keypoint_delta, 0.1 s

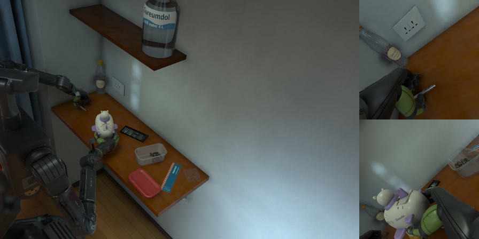R -226 1191 1294, -29 11 95, 96 3 29, 73, tips 16 3 125, 22 92 126, 4 90 125, -12 85 121, -28 104 102. L -421 1250 1587, -1 100 1, -61 0 -79, 11, tips 17 -28 106, 17 -66 108, 7 -43 74, -10 -41 64, -22 -40 58. Base. Camera 1271, 9 62 78, 99 -14 0

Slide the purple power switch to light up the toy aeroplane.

R500500500514500504486499495t505554487i498463496m501480497r500500500l500501499 L500481500497501497502501504t500500500i500500500m500500500r500500501l501500501 B500500500
